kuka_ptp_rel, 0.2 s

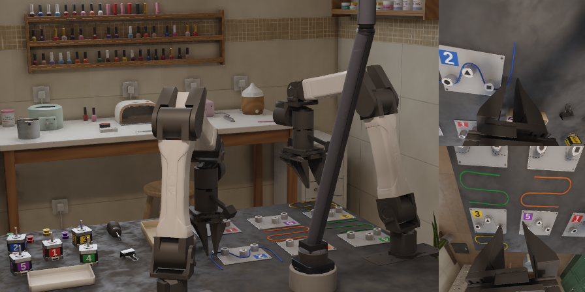R joints 10 16 87 78 90 4, 354 -244 919, -1 0 -100, -10 99 0, 40. L joints 40 11 114 56 90 30, 246 119 826, -3 3 -100, 17 98 3, 18. Camera -1192 821 1405, 87 -44 -20, -45 -89 -2

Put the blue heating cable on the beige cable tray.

R: GRIP(39.9)
L: PTP_REL {A1 0.09, A2 0.83, A3 1.96, A4 -3.54, A5 -0.19, A6 0.16}
